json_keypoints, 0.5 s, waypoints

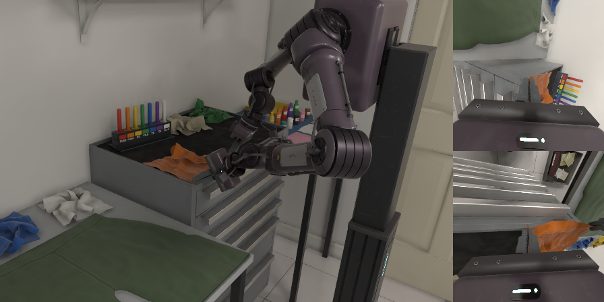R 363 70 1000, 34 26 -90, -26 95 18, 2. L 351 258 990, 81 9 -57, 57 3 82, 2. Base. Camera -286 1139 1545, 49 -78 -39, -83 -55 7
{"right": {"points": [322.3, 38.6, 1108.1, 366.0, 59.1, 997.7, 360.3, 80.5, 1001.6]}, "left": {"points": [253.2, 247.1, 1058.6, 357.2, 258.4, 998.7, 344.7, 257.7, 980.8]}, "base": [0.0, 0.0, 0.000]}

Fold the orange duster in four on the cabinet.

{"right": {"points": [321.0, 38.9, 1104.9, 363.6, 59.7, 994.1, 358.0, 80.4, 998.0]}, "left": {"points": [250.0, 247.4, 1053.4, 353.6, 258.6, 993.1, 342.0, 258.0, 976.4]}, "base": [0.0, 0.1, 0.000]}
